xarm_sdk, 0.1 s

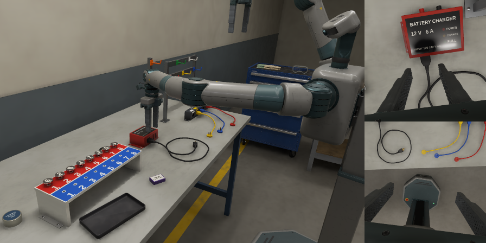R 523 19 590, 0 0 -100, 0 -100 0, 128. L 761 362 108, -1 0 -100, 18 -98 0, 55. Camera -126 1297 662, 56 -74 -37, -79 -61 5
right.set_servo_cartesian([523.1, 18.9, 589.6, 179.9, 0.1, 0.0])
right.set_gripper_position(850)
left.set_servo_cartesian([761.3, 361.7, 108.4, 179.9, 0.6, 10.4])
left.set_gripper_position(363)

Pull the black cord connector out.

right.set_servo_cartesian([522.2, 19.4, 589.8, 180.0, 0.1, 0.0])
left.set_servo_cartesian([764.9, 360.7, 107.0, 180.0, 0.0, 10.4])
